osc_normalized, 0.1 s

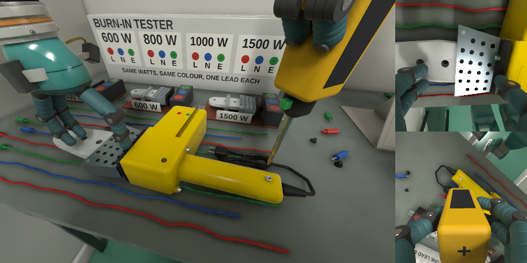R 346 -48 238, 0 3 -100, -66 75 3, 35, tips 0 -26 144, 12 27 146, -12 26 147. L 338 233 71, 1 -9 -100, -2 -100 9, 90, tips 0 55 145, 12 -53 147, -12 -52 147. Base. Head 14 40. Camera 190 20 247, 75 18 -64, 23 -97 0

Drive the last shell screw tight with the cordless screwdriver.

[-0.001, -0.001, -0.002, 0.000, 0.000, 0.000, 0.69, 0.000, 0.000, 0.000, 0.000, 0.000, 0.000, 0.000, 0.000, 0.000, 0.000, 0.000, 0.000, 0.000, 0.000, 0.000, -0.19, 0.000, 0.000, 0.000, 0.000, 0.000, 0.000, 0.000, 0.000, 0.000, 0.000, 0.000, 0.000, 0.000, 0.000]
